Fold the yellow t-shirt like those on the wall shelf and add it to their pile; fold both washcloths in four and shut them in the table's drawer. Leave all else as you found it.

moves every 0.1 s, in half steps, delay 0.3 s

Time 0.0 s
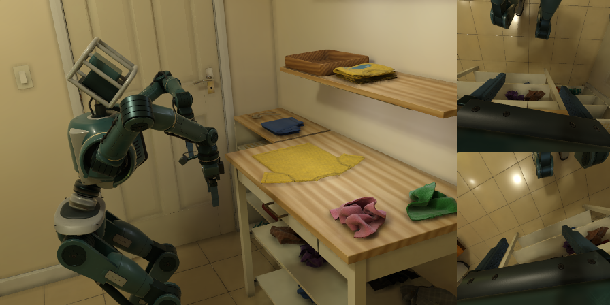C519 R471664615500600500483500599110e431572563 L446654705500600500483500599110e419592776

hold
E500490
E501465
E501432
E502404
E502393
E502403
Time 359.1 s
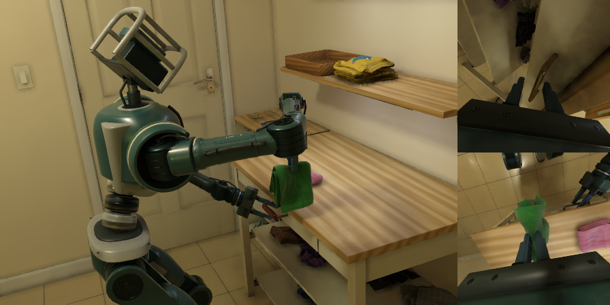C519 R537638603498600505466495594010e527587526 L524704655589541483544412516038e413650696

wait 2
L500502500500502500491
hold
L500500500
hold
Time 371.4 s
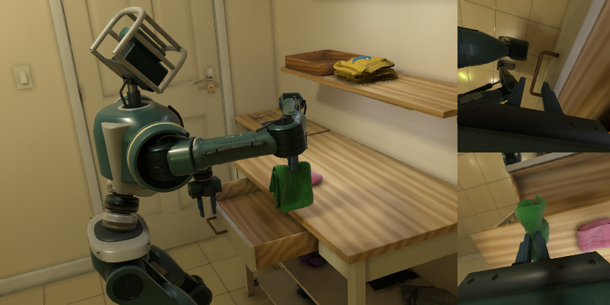C519 R537638603498600505466495594010e527587526 L464688633500600498592501539034e423647697

L565474525502470494503e530478506
L570474525501470496500e534472506
L570476525501470496500e538464509
L561478524502470494500e530472506
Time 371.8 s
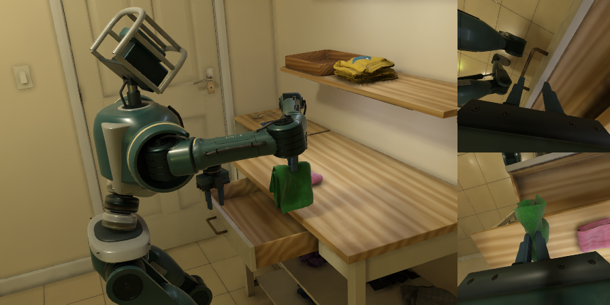C519 R537638603498600505466495594010e527587526 L473682636500600500583500556040e432643699

L553478521501470491500
L548476518502472489500
L545476516502472489500
L544478513500472490500
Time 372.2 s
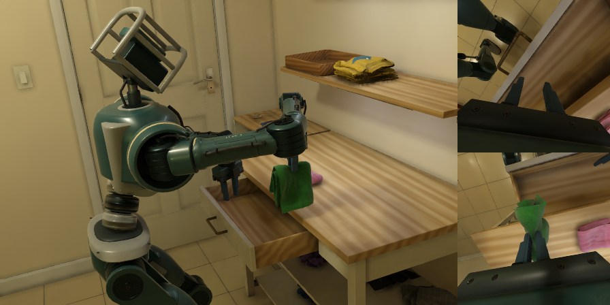C519 R537638603498600505466495594010e527587526 L487677642504600501568497574040e439636700

L543478515500472490500
L543478515502472489500e520484499
L543478515502472489500e524474504
L543480515501472491500e522480500
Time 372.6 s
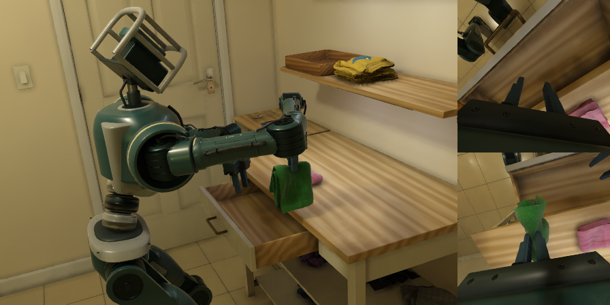C519 R537638603498600505466495594010e527587526 L497672645511599503550492586040e442635699

L543482512500470490500e519490493
L544484513501472488500
L546486514501472488500
L548488515501472491500
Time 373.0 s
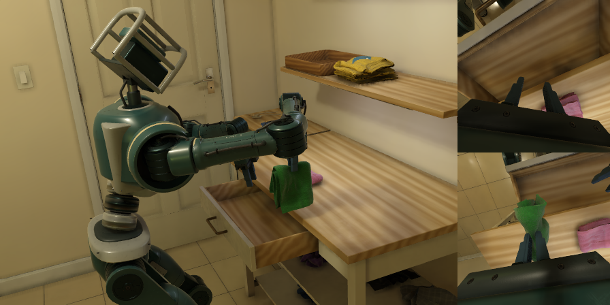C519 R537638603498600505466495594010e527587526 L507668648516598507529488595040e447631699

L546492514501472491500
L550494515502472489500
L553498514502476489500
L556500517501478491500
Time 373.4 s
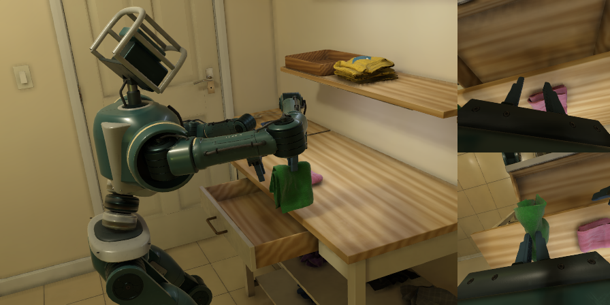C519 R537638603498600505466495594010e527587526 L517665652522597512507486599040e452630696

L558500518501478491500
L560500514502478489500
L561502513502480489500
L559504513502482489500
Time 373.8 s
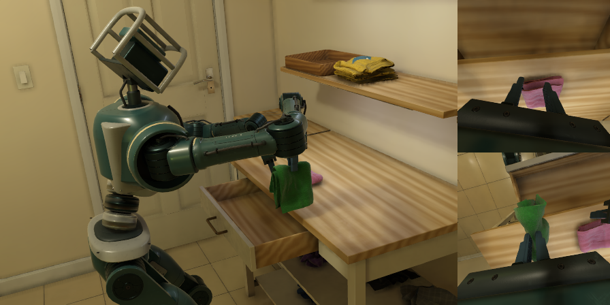C519 R537638603498600505466495594010e527587526 L528665655525595518487485598040e457630692

L554504513501482491500
L550504512502484494500
L545504509502486494500
L538504509502488494500
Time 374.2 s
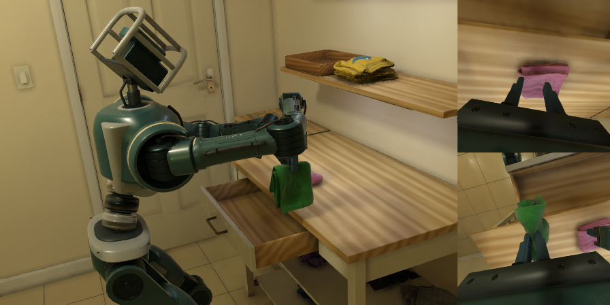C519 R537638603498600505466495594010e527587526 L541665658529593523471485595040e463629686

L532502507502490494500
L525502505501492496500
L521504505501494496500
L517502504
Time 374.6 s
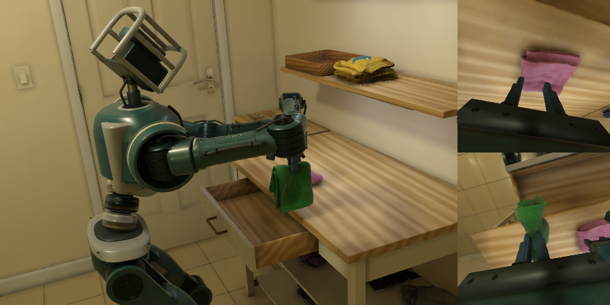C519 R537638603498600505466495594010e527587526 L551666660530592527461485591040e468628681

L511502502501498498500
hold
L503500499
hold
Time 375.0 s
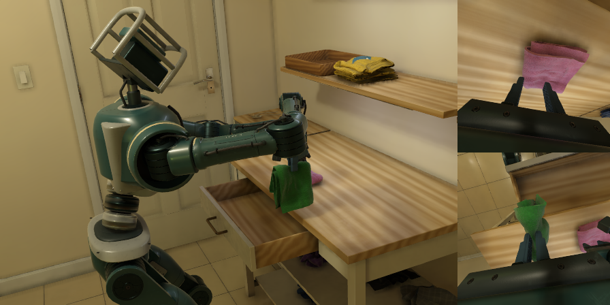C519 R537638603498600505466495594010e527587526 L555667661530591529457486589040e471627678

L500500500
hold
L500500500499498502500
hold
L502500497498500503500
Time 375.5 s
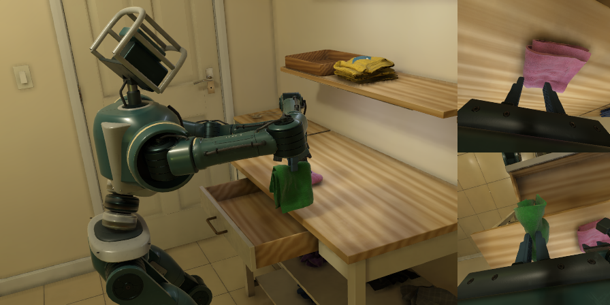C519 R537638603498600505466495594010e527587526 L555667661531591529457486589040e471627677

L502502497496500507500
L503502495496498509500
L503504495495498511500
L503508495495498511500
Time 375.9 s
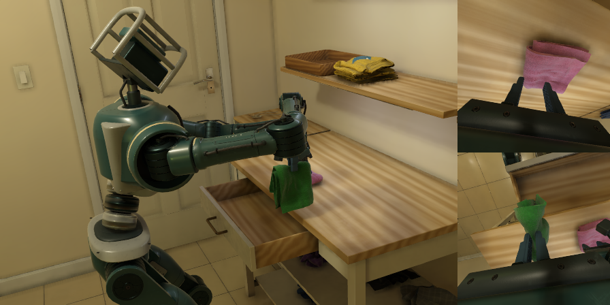C519 R537638603498600505466495594010e527587526 L556667661528592528456486589040e472627677

L502508497495498511500
L504508498496498509500
L504510498494500508500
L503512499493500510500
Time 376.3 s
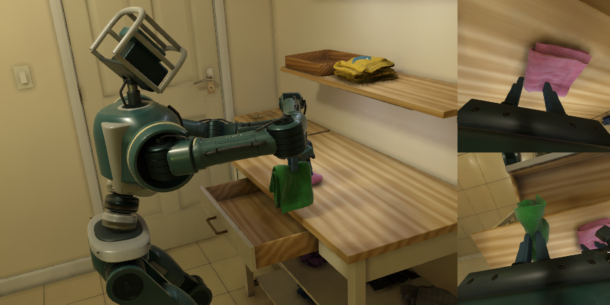C519 R537638603498600505466495594010e527587526 L556669659520595525456486589040e475625673

L503512499495498511500
L501514498496498509500
L501514498496498509500
L500516500496498507500
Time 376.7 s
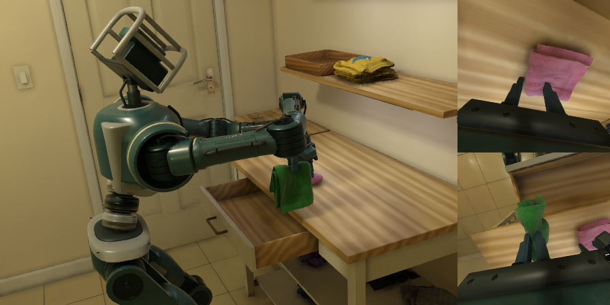C519 R537638603498600505466495594010e527587526 L557671659513597521457486589040e477623669

L500518500498500503500
L499520502
L499520502
L500516500
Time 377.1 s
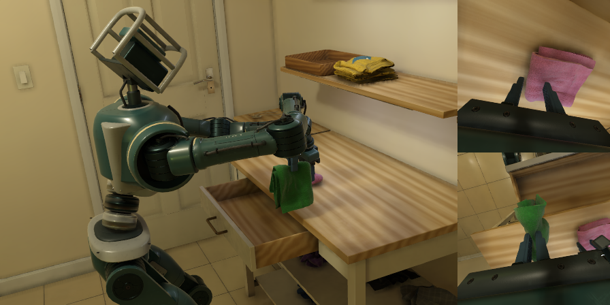C519 R537638603498600505466495594010e527587526 L557674659507598518456486589040e480621665

L500510500
hold
hold
hold
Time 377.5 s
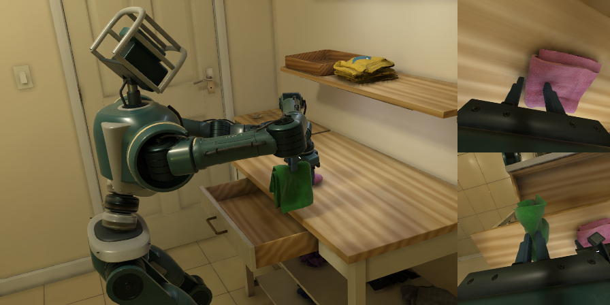C519 R537638603498600505466495594010e527587526 L557678659506598518457486589040e479623664

L502502501
L501504503
L502506501
L502508501
L500508500
L499508502
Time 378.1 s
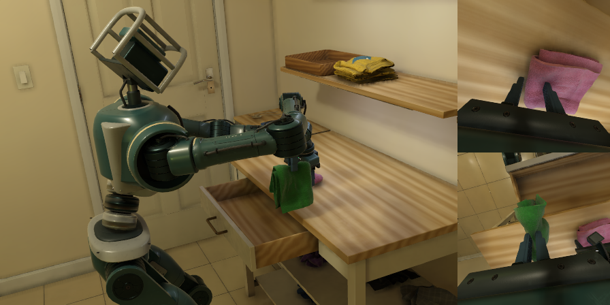C519 R537638603498600505466495594010e527587526 L557679659506598518457486589040e479623664

L501508503
L501508503
hold
L499508502
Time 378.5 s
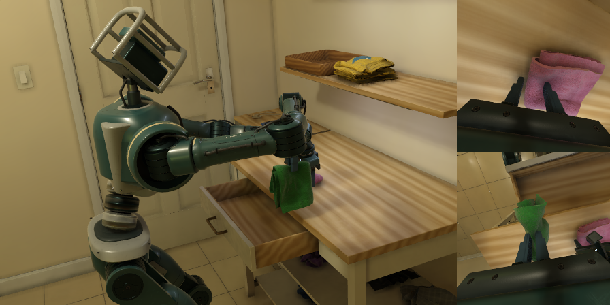C519 R537638603498600505466495594010e527587526 L557680659507598519457486589040e479623663

hold
L501508503
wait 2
L499510502
hold
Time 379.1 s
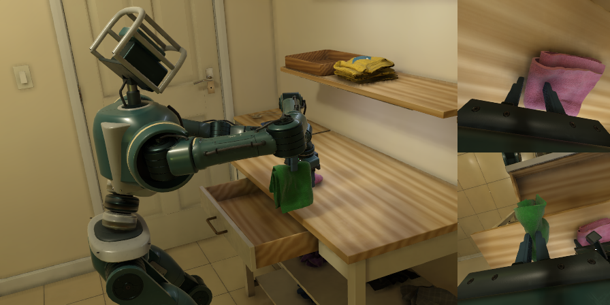C519 R537638602498600505466495594010e527587526 L557680659506598519457486589040e480623663

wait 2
L499508504499500502496
L498508506
L498508506498500499495
hold
L498508503498500499493
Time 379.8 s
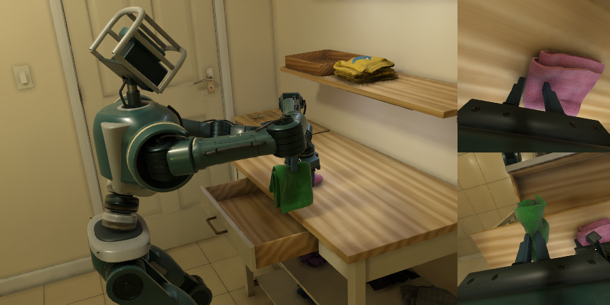C519 R537638602498600505466495594010e527587526 L557680660506598519457485589036e480623663

L497508505
L497510505499500502494
L496510507
L496510507499500502494
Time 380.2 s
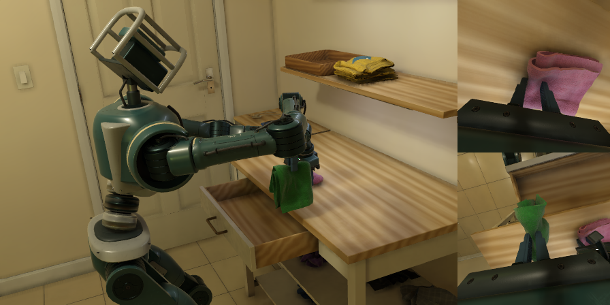C519 R537638602498600505466495594010e527587526 L557680661507598519457486589028e479624664

L496510507
L494510508500498500494
L494510508
L493510507499500502495
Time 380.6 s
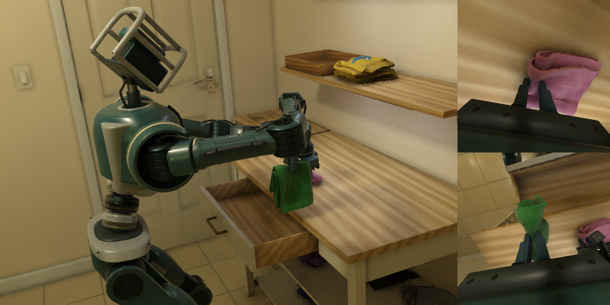C519 R537638602498600505466495594010e527587526 L557680661507598519457486589020e479624664

L493510507
L494510506499500502495
hold
hold
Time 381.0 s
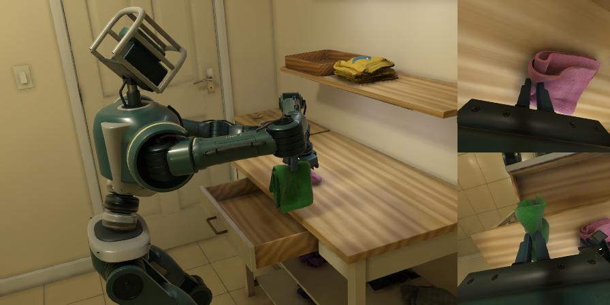C519 R537638602498600505466495594010e527587526 L556680662507598519457486589013e478624666

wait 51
L496512502501500503495
hold
L496510502
hold
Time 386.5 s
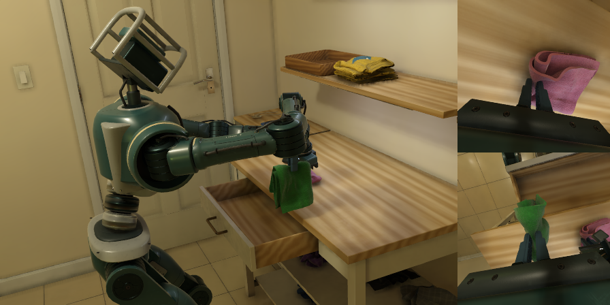C519 R537638602498600505466495594010e527587526 L556680663507598518457487589009e478624666

hold
hold
L496510502
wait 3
L496508502
L496506502
L496502502499498502500
L496500502
L497496505498500499500
L497490505
L497486505497500501500
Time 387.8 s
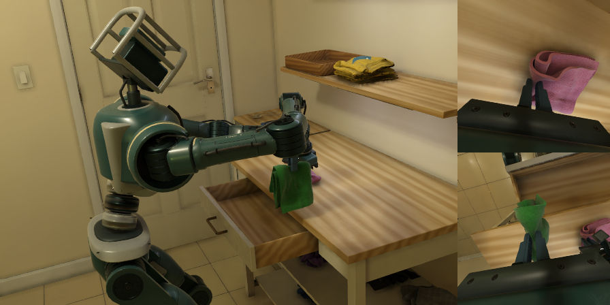C519 R537638603498600505466495594010e527587526 L556679663506598518457486589008e478624666

L498482503
L497478505498500499500
L496474507498500499500
L494470508
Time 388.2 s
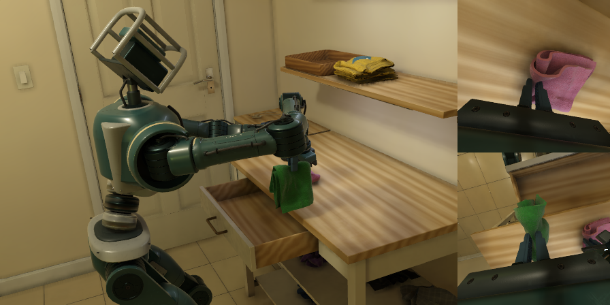C519 R537638603498600505466495594010e527587526 L555677664507598517456488589008e477624668

L496466507498500499500
R498500503 L493462510497500498500
R496500507 L491456513
R492502509 L490454515497502501500
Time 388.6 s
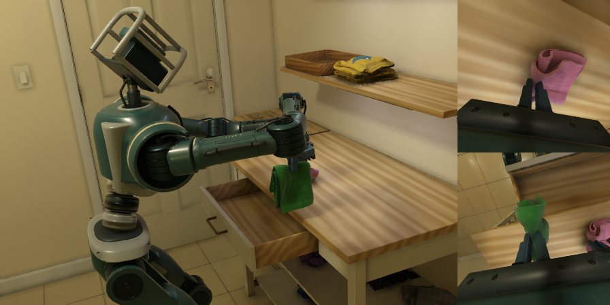C519 R537638603498600505466495594010e527587526 L554672665507598516456489589008e476623671

R490502510 L490452515
R487502513 L487454515497502501500
R485502514 L484460516
R485502514 L484468516498500499500
